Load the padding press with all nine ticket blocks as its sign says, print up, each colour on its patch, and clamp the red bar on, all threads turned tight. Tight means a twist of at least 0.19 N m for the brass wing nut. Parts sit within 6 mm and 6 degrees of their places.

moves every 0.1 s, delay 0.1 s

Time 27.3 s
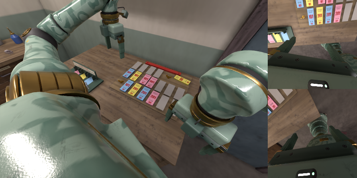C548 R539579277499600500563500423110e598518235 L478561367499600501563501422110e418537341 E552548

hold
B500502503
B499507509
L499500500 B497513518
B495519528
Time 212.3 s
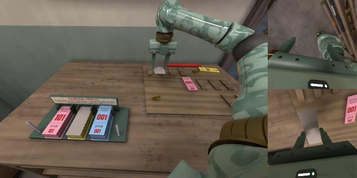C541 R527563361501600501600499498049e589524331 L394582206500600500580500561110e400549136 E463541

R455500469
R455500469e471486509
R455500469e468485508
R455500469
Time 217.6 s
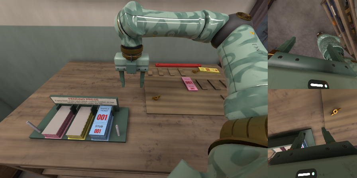C541 R505565333500600500600500498062e580518334 L394582206500600500580500561110e400549136 E463541

R553501522
R553501521
R553500521
R553500521
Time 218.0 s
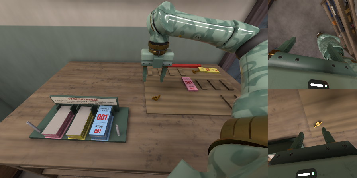C541 R527564343500600500600500498062e598526326 L394582206500600500580500561110e400549136 E463541

R553501521
R553501522499500499500
R553500522
R553501521
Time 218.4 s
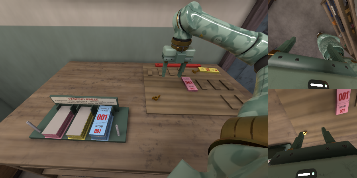C541 R549565353499600499600501498062e610535317 L394582206500600500580500561110e400549136 E463541

R552503521
R551508521
R547519519e510515485
R540529515e508518486
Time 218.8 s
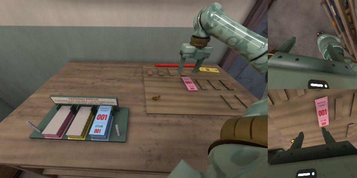C541 R571567362499600500600501498062e615540310 L394582206500600500580500561110e400549137 E463541

R525531510501499499500
R511526504
R504516501
hold
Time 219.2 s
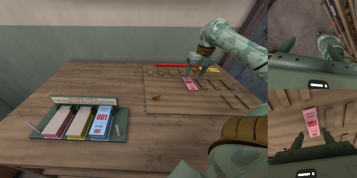C541 R580578365500600500600500499062e618544307 L395582205500600500580500561110e400549136 E463541

hold
hold
R501509499
R501518500
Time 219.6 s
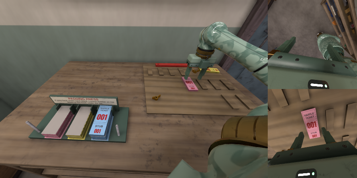C541 R580579366500600500600500499062e618545306 L395582206500600500580500561110e400549136 E463541

R501521500
R500519500
R500514499500501500500e500506498
R500509499
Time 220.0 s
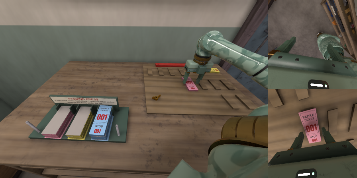C541 R580588366500600500600500498062e618547305 L395582206500600500580500561110e400548136 E463541

R500504500500500500500
hold
hold
R501499499500500500482
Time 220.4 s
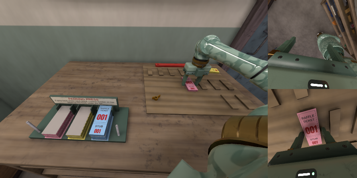C541 R580590366500600500600500498062e618548305 L394582206500600500580500561110e400549136 E463541

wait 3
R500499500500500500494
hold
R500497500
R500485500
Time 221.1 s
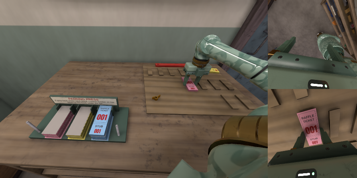C541 R580590366500600500600500498049e618547305 L394582206500600500580500561110e400549136 E463541

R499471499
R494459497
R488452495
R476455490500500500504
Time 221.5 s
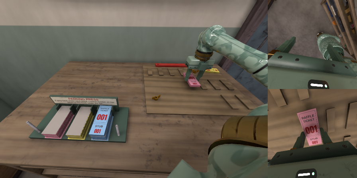C541 R579576365500600500600500498050e617542308 L394582206500600500580500561110e400549136 E463541

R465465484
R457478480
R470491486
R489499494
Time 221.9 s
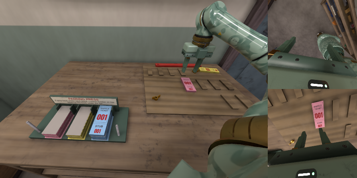C541 R564563358501600501600499498044e613537313 L394582206500600500580500561110e400549137 E463541

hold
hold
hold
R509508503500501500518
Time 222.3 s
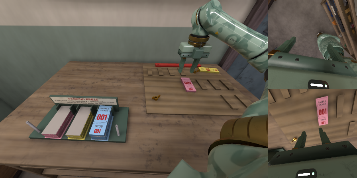C541 R563564357500600500600500498044e613537313 L394582206500600500580500561110e400549136 E463541

R519518507
R526527511500502500500
R530531513500503500500
R526527510
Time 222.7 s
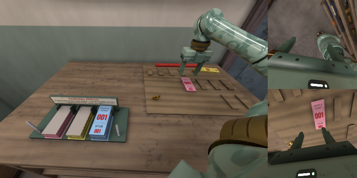C541 R571573361500600500600500495062e617541308 L394582206500600500580500561110e400549136 E463541

R519519507500501500500
R510509504
hold
hold
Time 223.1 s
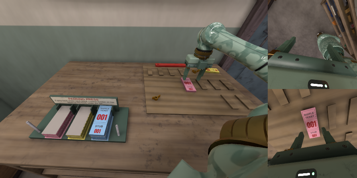C541 R578580364500600499600500494062e618542306 L394582206500600500580500561110e400549136 E463541

hold
hold
R500509500501500500500
R500518500
R500521500e501507496
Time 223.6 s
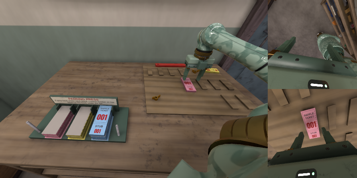C541 R578582364500600500600500494062e618543306 L394582206500600500580500561110e400549136 E463541

R500519500
R500514500
R500509499
R500504499
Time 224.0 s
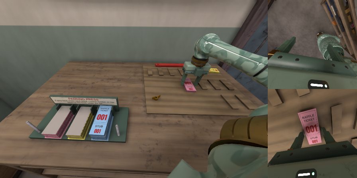C541 R578590365500600500600500494062e619545305 L394582206500600500580500561110e400549136 E463541

hold
hold
R500499500500501500482
hold
hold
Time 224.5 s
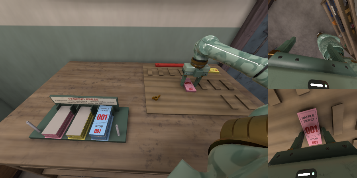C541 R578590364500600500600500493062e619545305 L394582206500600500580500561110e400549136 E463541

hold
hold
hold
hold
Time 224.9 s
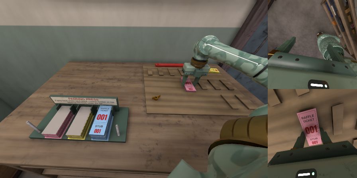C541 R578590365500600500600500493049e619545305 L394582206500600500580500561110e400549136 E463541

hold
R501500500500500500494
hold
R500498500
R500486500
R499471499
R495458497
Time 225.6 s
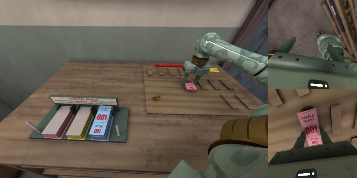C541 R578584364500600500600500493049e618543305 L394582206500600500580500561110e400549136 E463541

R488452495
R477456490
R466465485
R458477481
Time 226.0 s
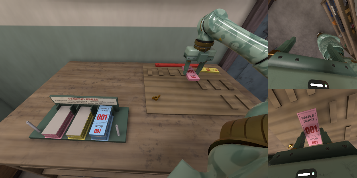C541 R569566360500600501600500493049e615538311 L394582206500600500580500561110e400549136 E463541

R452489478500499501500
R450496477
R450498477
R450499477e479486520 Le499500500
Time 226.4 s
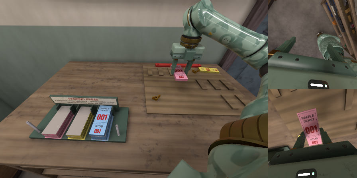C541 R548563350500600501600500494049e608534319 L394582206500600500580501561110e400549136 E463541

R449500476
R450499476
R450500476
R449500477
